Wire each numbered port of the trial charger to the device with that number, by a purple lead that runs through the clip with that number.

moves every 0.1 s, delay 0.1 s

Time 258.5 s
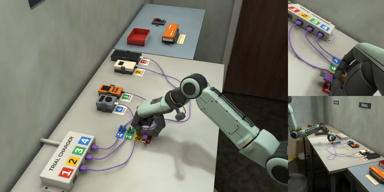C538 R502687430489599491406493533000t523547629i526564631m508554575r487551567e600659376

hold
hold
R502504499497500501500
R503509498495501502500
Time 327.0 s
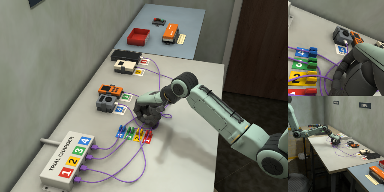C538 R501693450493600493426499567000t523546629i526562631m508553578r486551569e593657382

R499501500498496493500i501494496
R501500504499498497500i500495497m500500499r500500499
R502499506
R502500507i501495497
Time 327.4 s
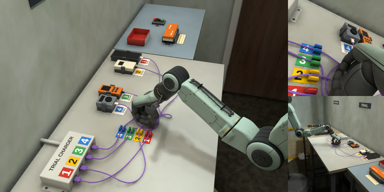C538 R501693450504599490422510562000t522546629i525562631m508553577r486551569e588655386

R502501508m500500501r500500501
R502500508
hold
hold
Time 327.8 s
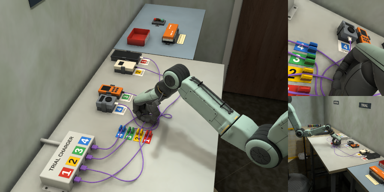C538 R502693453505599490422510562000t522546629i525562631m508553578r486551569e587654388

R501500500
hold
Rt500504498
Rt500501499i500500498m500500502r500499502
Rt500494499i499509499r500498507
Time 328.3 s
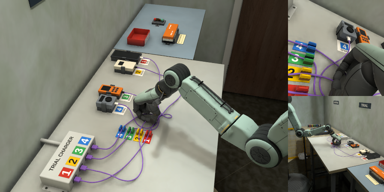C538 R502693454504599490422510562000t522546629i525562631m508553578r486551569e588654388

Rt500490500i498514499m500499506r500497508
Ri498513500r500498508
Rm499500507
Rt500498500m499500506
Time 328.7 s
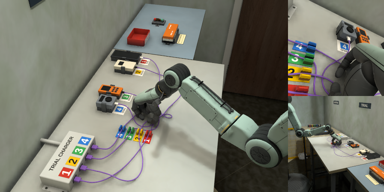C538 R502693454504599490422510562007t522538629i524575630m508552583r486548578e588654388

hold
hold
hold
R501499499498500497500
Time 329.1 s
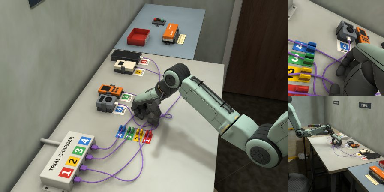C538 R502693454504599490422510562010t522536629i523578630m508552589r486548580e588654388

R503497497496499495500
R506497496496499495500
R508498495497500496500
R509497494497500497500
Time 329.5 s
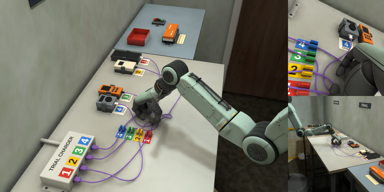C538 R504692452511598485423518561010t522536629i523578630m508552589r486548580e586653389

R508498494498500498500
R505499496499500499500
hold
hold
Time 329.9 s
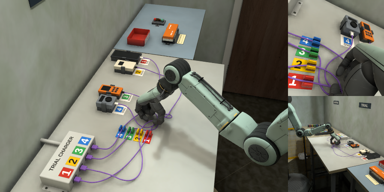C538 R507692450513598483423521561010t522536629i523578630m508552589r486548580e587653389

hold
R500492500t500496500i500503500
R500482499501500501500t500492502i499507500
R503475499502500503500t500491501i499508500
R508471498502500505500t500495500i499505500
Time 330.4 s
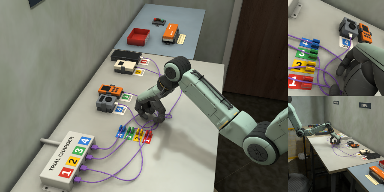C538 R507688450512598484423520561016t522532629i523581630m508552589r486548580e586653389

R514466496501499507500t500498499
R519463495501498509500
R524464496501498508500
R528467497502498507500
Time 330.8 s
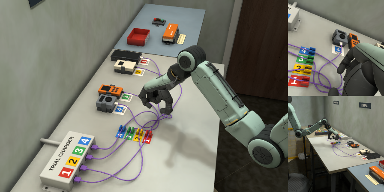C538 R512673448502599487421509560023t522527629i522586630m507552589r486548580e591655387

R531472498502498505500
R534476498502497504500
R534478498502497504500
R533480499502498504500
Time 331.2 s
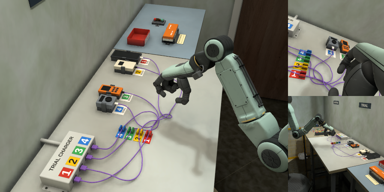C538 R526660447493599491418499558023t522527629i522586630m507552589r486548580e598657385

R527483499501498503500
R519488499501498501500
R509494500
hold
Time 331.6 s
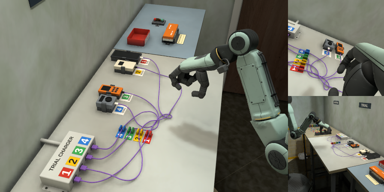C538 R537653447488599494417493555023t522527629i522586630m507552589r486548580e602658384

R500500501
hold
hold
hold
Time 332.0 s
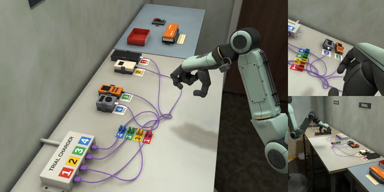C538 R538652447488599493417494555023t522527629i522586630m507552589r486548580e602658384

hold
hold
hold
hold
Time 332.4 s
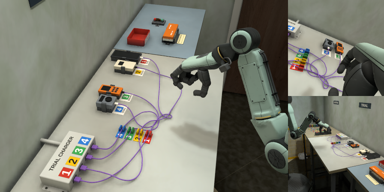C538 R538652447489599493417494555023t522527629i522586630m507552589r486548580e602658384

hold
hold
hold
hold
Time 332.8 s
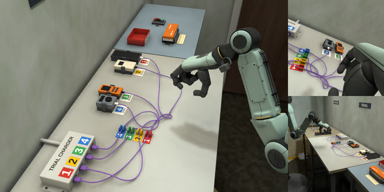C538 R538652447489599493417494555023t522527629i522586630m507552589r486548580e602658384

done
